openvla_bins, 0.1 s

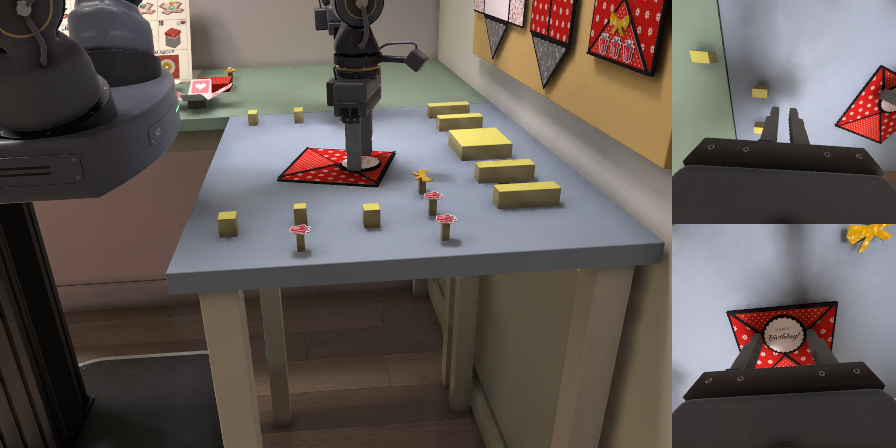R 37 -107 900, 4 90 43, -26 42 -87, 65. L 11 -281 1083, 4 90 43, 6 43 -90, 14. Camera 313, -4 -90 -43

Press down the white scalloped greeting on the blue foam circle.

128 128 128 128 128 128 150 128 128 128 128 128 128 32
